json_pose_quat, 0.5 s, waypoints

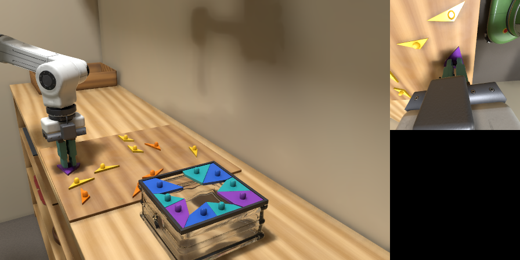R 564 96 31, 0 0 -100, -100 -9 0, 11. Base. Camera 422 -757 440, 49 79 -37, 85 -52 2
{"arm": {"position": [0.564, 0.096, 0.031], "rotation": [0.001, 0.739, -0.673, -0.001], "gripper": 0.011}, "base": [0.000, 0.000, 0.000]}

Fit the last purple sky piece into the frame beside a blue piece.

{"arm": {"position": [0.591, 0.058, 0.086], "rotation": [0.003, 0.736, -0.676, 0.001], "gripper": 0.000}}
